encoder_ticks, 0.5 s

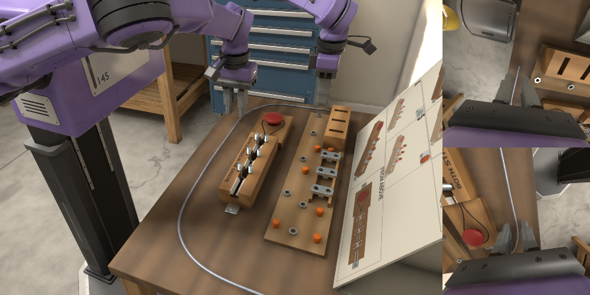R joints 113 -9 71 94 -45 -80 27, 336 142 44, 0 0 -100, -100 -1 0, 24. L joints 94 58 82 98 -56 -102 -104, 523 287 42, 0 0 -100, 7 -100 0, 24. Torso joints 706. Base. Camera 623 -520 472, -36 71 -60, 91 42 -5
3331,1943,2853,3117,1537,1143,2351,24,3119,2709,2976,3162,1405,885,861,24,706,0,0,2048

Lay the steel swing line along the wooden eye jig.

3306,1930,2823,3113,1501,1180,2345,24,3105,2713,2967,3180,1380,906,854,24,706,0,0,2048
